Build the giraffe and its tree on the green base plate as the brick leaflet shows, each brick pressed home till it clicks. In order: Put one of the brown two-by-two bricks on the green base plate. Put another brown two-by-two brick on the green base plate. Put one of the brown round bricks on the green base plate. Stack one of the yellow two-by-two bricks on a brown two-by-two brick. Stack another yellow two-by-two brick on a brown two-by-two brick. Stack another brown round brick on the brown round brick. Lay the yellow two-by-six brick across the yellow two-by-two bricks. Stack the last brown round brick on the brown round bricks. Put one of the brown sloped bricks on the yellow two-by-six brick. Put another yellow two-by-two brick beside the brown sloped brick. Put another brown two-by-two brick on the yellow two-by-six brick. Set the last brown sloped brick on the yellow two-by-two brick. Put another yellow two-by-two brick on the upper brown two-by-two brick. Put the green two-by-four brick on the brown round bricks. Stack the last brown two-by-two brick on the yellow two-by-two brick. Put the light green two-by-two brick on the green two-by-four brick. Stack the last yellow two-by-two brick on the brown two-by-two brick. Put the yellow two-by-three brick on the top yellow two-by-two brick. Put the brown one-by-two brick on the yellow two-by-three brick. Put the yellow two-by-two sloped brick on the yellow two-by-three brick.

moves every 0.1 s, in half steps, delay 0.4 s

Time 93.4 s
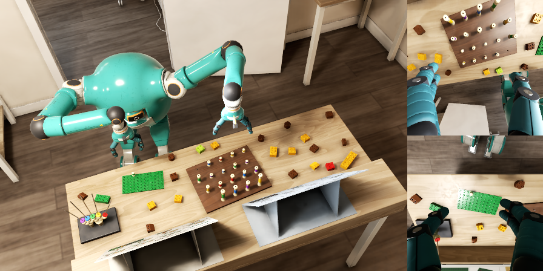C552 R398856509500600500592500540091t500443646i512551647m488551647e323801503 L510833516500600501400500493126t500575645i512426647m488426647e513789588

R496556489500476500500t500509500i500488500m500488500
R497542492500486500500t500509500i500488500m500488500
R501530496500494500500t500510500i500489500m500489500e499510496
R499518498t500512500i500494500m500494500
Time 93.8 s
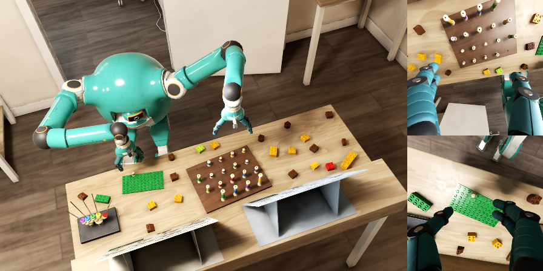C552 R397872505500600500579500561072t500451646i512540647m488540647e322813499 L510832516500600501400500493126t500575645i512426647m488426647e513789588

Rt500512500i500496500m500496500
Rt500512500
R500500500t500508498i500492498m500492498
Rt500504500i500499500m500499500
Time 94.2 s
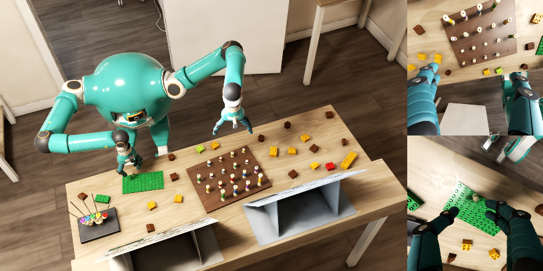C552 R396882503500600501571500570045t500463646i512525647m488525647e321819498 L510832516500600501400500493126t500575645i512426647m488426647e513789588

R501514502t500502499i500498499m500498499
R501536504t500507498i500497499m500497499
R499546504t500501500i500499500m500499500
R501542502t500508498i500494499m500494499
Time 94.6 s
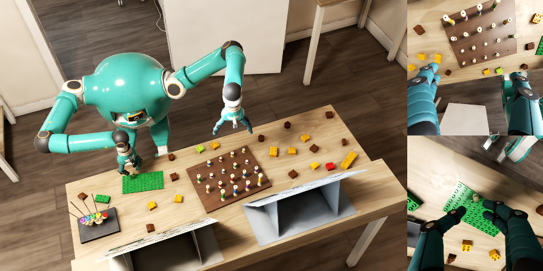C552 R396882503500600500571500570027t500476645i512520646m488520646e321819498 L510832516500600501400500493126t500575645i512426647m488426647e513789588

R500530500t500501501i500500501m500500501
R500520500t500506499i500496499m500496499
R500510500t500513496i500490497m500490497
Rt500498501i500502501m500502501
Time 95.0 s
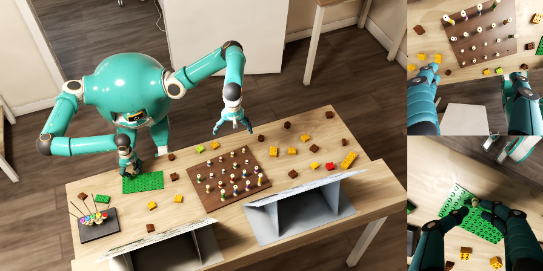C552 R396889504500600501571500570021t500480644i512518646m488518646e322823498 L510832516500600501400500493126t500575645i512426647m488426647e513789588

R500500500
Rt500491503i500507502
Rt500497502i500501501m500501501
Rt500504500i500495500m500495500
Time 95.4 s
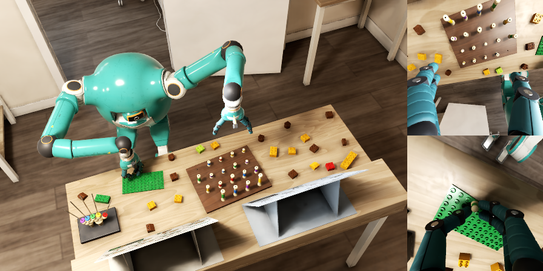C552 R396893504500600500571500570006t500488643i512512645m488511644e322826497 L510832516500600501400500493126t500575645i512426647m488426647e513789588

Rt500505500i500495500
Rt500501500i500499500m500499500
Rt500504499i500497499m500497499
Rt500501500i500499500m500499500
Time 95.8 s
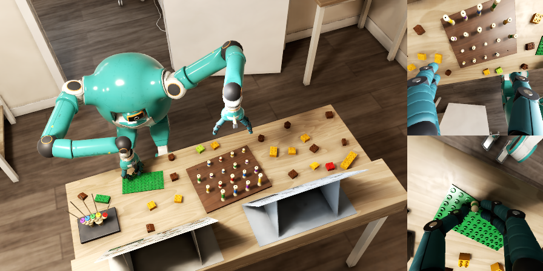C552 R396893504500600500571500570020t500480646i512518647m488517647e322826497 L510832516500600501400500493126t500575645i512426647m488426647e513789588

Rt500504499i500497499m500497499
Rt500506498i500495499m500495499
hold
Rm500496499
Ri500495498
Rt500502500i500496499m500499500
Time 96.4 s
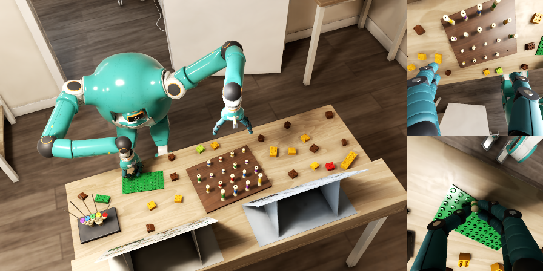C552 R396893504500600500571500570008t500487645i512513646m488511646e322826497 L510832516500600501400500493126t500575645i512426647m488426647e513789588

Rt500501500i500497499m500501500
Rm500502501
Rt500500499i500498499
Rt500499500m500502501
R500498500
R498492501i500499500
R498488507
R500490517m500501500
R499494528
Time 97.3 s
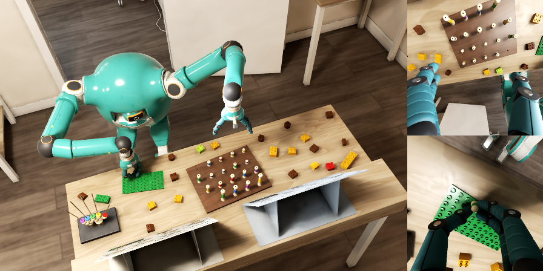C552 R396893504500600500571500570005t500488645i512512647m488509646e322826497 L510832516500600501400500493126t500575645i512426647m488426647e513789588

R500500536500500500500i500501500m500502500
R501506538
R504506524t500509498
Rt500508498
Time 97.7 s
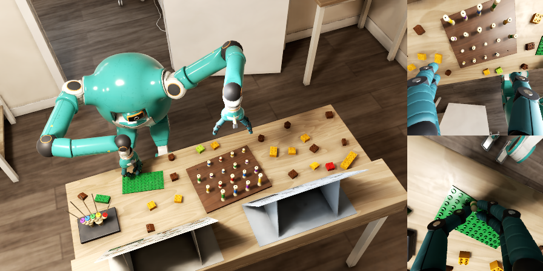C552 R396891505500600500571500570008t500486645i512511647m488509646e322825497 L510832516500600501400500493126t500575645i512426647m488426647e513789588

Rt500502500
Rt500499500
R500496500
R500484500
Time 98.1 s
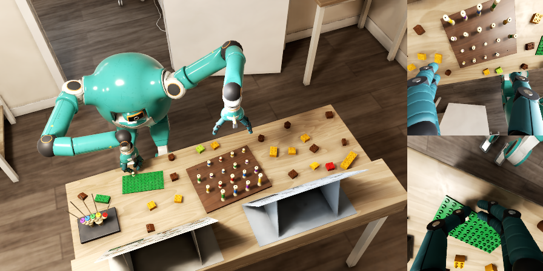C552 R396892511500600500571500570010t500484646i512512646m488511646e323825497 L510832516500600501400500493126t500575645i512426647m488426647e513789588

R501474496t500493500i500507500m500507500
R500470489t500492500i500508500m500509500
R499472479
R501482466
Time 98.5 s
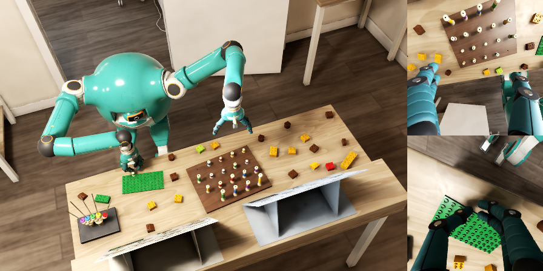C552 R396892511500600500571500570007t500488645i512512647m488511646e323825497 L510832516500600501400500493126t500575645i512426647m488426647e513789588

R500490464
R501496478
R500500494
hold
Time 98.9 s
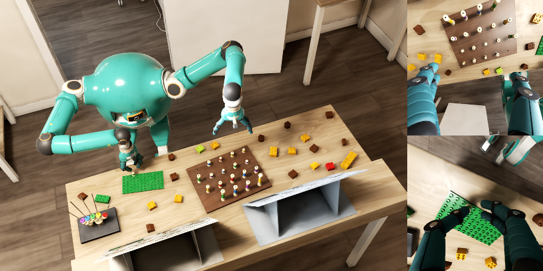C552 R396886509500600500572500570021t500480645i512519647m488519646e322822498 L510832516500600501400500493126t500575645i512426647m488426647e513789588

hold
R500496500 L500496500
R500484500e500512500 L500484500e510500499
R500466500498500501500e500514500 L499466503e516494498
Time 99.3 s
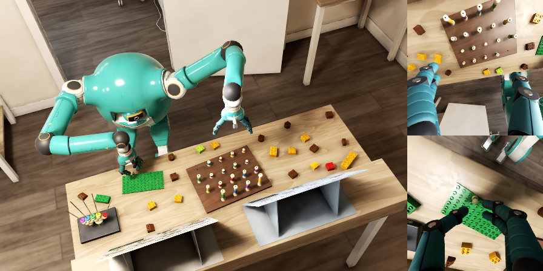C552 R396885504500600500571500570024t500479645i512520647m488520646e321822498 L510832516500600501400500493126t500575645i512426647m488426647e513789588

R499452498e501504504 L499452503498500501500e516484497
R499446498e502494506 L501446502e511478494
R500454500e503488508 L500452500e509472495
R500458500e501482510 L500458500e505466496
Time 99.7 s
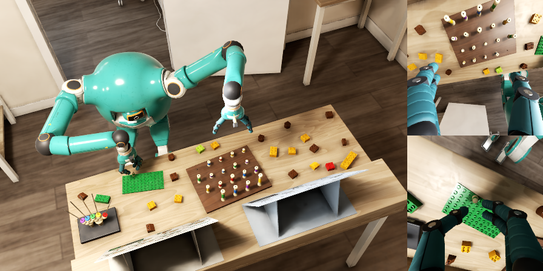C552 R396882504500600500571500570024t500479645i512520647m488520646e321823498 L510830516500600500400500493126t500575645i512426647m488426647e514789588

R500460500e501482510 L500460500e502458499
R501470502e500488513 L499470498e499454503
R498490501502500499500e500504511 L501488496502500499500e498466501
Re500514506 L501502497e499486498
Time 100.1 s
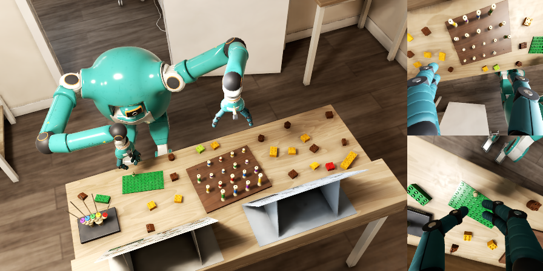C552 R396871504500600499571501570024t500479645i512520647m488520646e322822499 L510819516500600500400499493126t500575645i512426647m488426647e517785587

R500506500
L500498500
hold
hold
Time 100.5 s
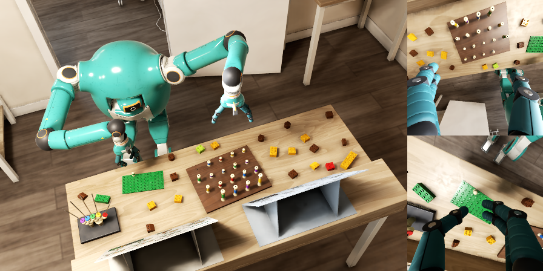C552 R396866504500600500571500570024t500479645i512520647m488520646e322819501 L510814516500600501400500493126t500575645i512426647m488426647e516776587

hold
L504502499500494500500
L506506498500488500500
L510510499498480501500
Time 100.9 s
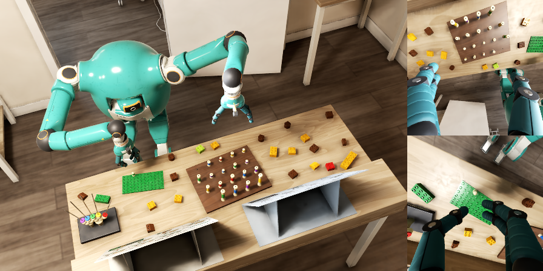C552 R396866504500600500571500570024t500479645i512520647m488520646e322821501 L510814516500600501400500493126t500575645i512426647m488426647e517776587

L514514497498472501500
L517518494499466503500e510518499
L519524493499460503500e513524495
L521528493499454503500e514526497
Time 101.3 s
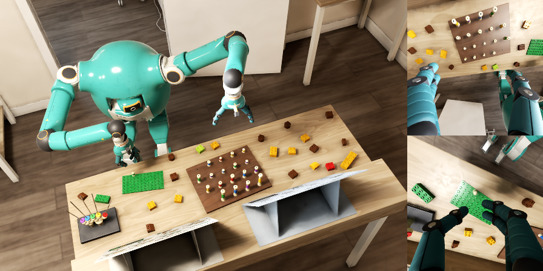C552 R396866504500600500571500570024t500479645i512520647m488520646e322821501 L511815515500600501401500487126t500575645i512426647m488426647e517776587

L521532493500448500500e514528497
L522536490500444500500e513528495
L521540488501440502500e513530493
L521542486499436503500e514532491
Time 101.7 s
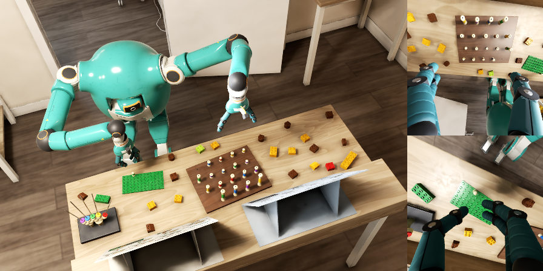C552 R396866504500600500571500570024t500479645i512520647m488520646e322821501 L514819514498600499406498465126t500575645i512426647m488426647e519780587

L519546487501434502500
L516546484501434502500
L513550483503432501500
L510550480503432501500e510540481
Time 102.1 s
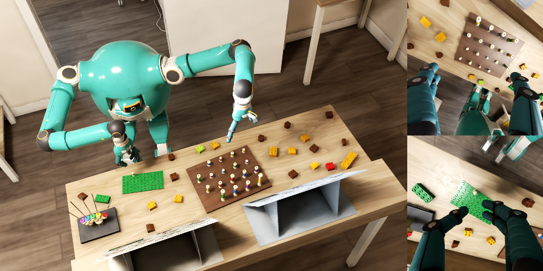C552 R396866504500600500571500570024t500479645i512520647m488520646e322821501 L519828512498600499433497426126t500575645i512426647m488426647e522786586

L505552479503434501500e507532483
L503548478503436501500e505530483
L501548478502438499500
L496544478502440499500
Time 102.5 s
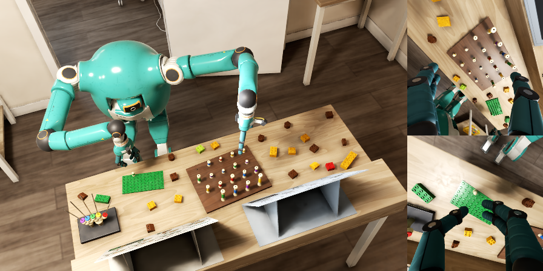C552 R396866504500600500571500570024t500479645i512520647m488520646e322821501 L522838508497600499477498403126t500575645i512426647m488426647e525794583

L494544477502444499500
L492538477502448499500e500522481
L491536480501454497500
L491530482501460497500
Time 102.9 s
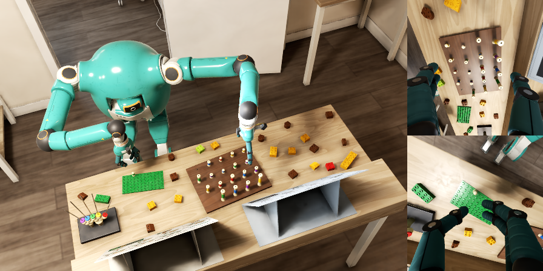C552 R396866504500600500571500570024t500479645i512520647m488520646e322821501 L523847504497600499519500402126t500575645i512426647m488426647e526801578

L492528484499464498500
L493522486499470498500
L492518488500476500500
L495512491500482500500e499502490
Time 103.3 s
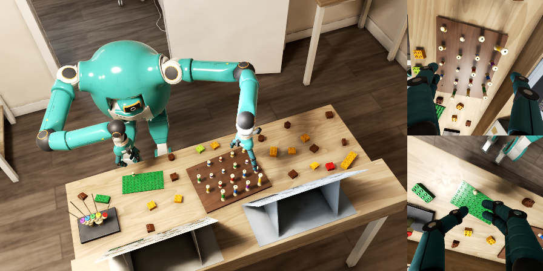C552 R396866504500600500571500570024t500479645i512520647m488520646e322821501 L522856499499600500555501416126t500575645i512426647m488426647e526807574

L496508495500488500500
hold
hold
L500502500
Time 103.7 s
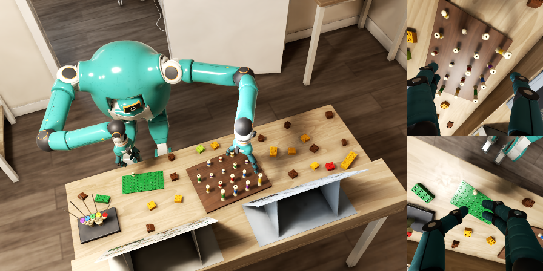C552 R396866504500600500571500570024t500479645i512520647m488520646e322821501 L520861496500600500573500431126t500575645i512426647m488426647e525811570

hold
hold
R510500505500512500500t500492500i500508500m500508500e508482499
R520500508500526500500t500486500i500514500m500514500e516470498
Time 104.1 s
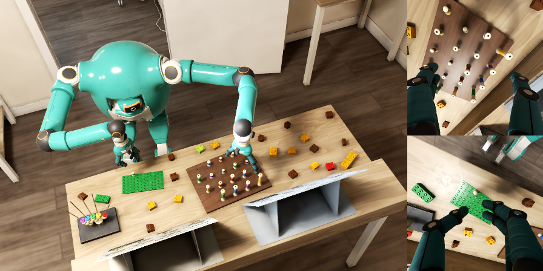C552 R396866504500600500571500570024t500479645i512520647m488520646e322821501 L519862496500600500576500435126t500575645i512426647m488426647e525811570

R524498508500532500500t500487500e523478498
R526500508500532500500m500508500
R527500510500532500500
R527500510500534500500
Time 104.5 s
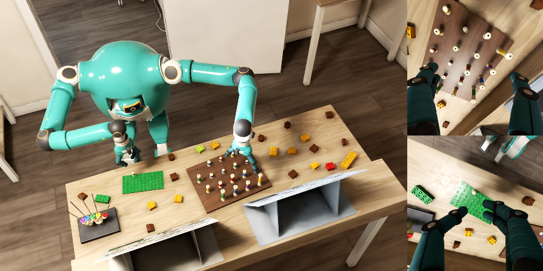C552 R398866505500600500576500566031t500476645i512523647m488524646e323820501 L519862496500600500576500435126t500575645i512426647m488426647e525811570

R527500510500534500500
R524500508500532500500
R524500508500532500500
R526500508500532500500
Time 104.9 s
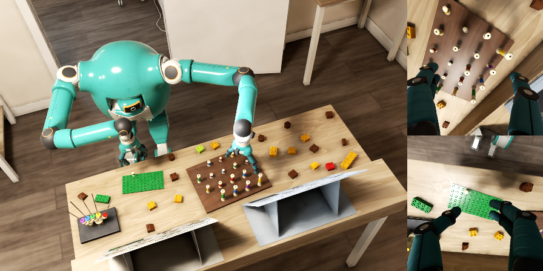C552 R403866506500600500589500545051t500465645i512534647m488534646e328817501 L519862496500600500576500435126t500575645i512426647m488426647e525811570

R524498508500528500500
R520498508500524500500
R510500505500516500500
hold
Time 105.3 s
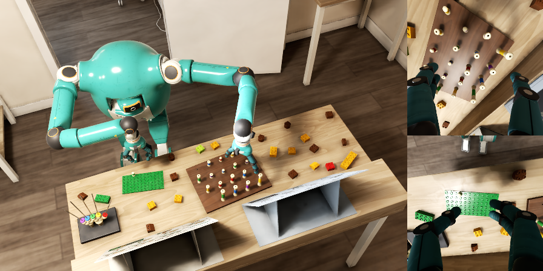C552 R409866508500600500598500522052t500465645i512534647m488534646e334817501 L519862496500600500576500435126t500575645i512426647m488426647e525811570

hold
R500500500
B500502502
B501506506
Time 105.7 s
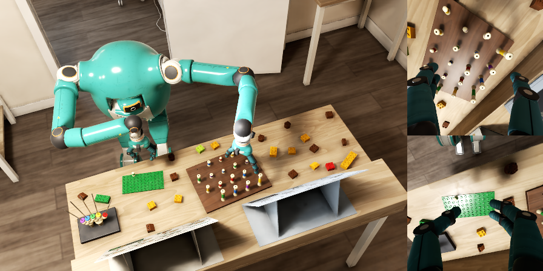C552 R412866510500600500600500507052t500465645i512534647m488534646e338817501 L519862496500600500576500435126t500575645i512426647m488426647e525811570

B501511510
B501516514
B502521518
B502524521
B502527524
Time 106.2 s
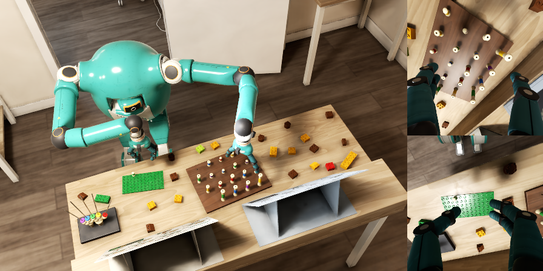C552 R413866510500600500600500508052t500465645i512534647m488534646e340817501 L521862497500600500577500436126t500575645i512426647m488426647e527811571

B502530527
B503533530
B503535531
B503537532
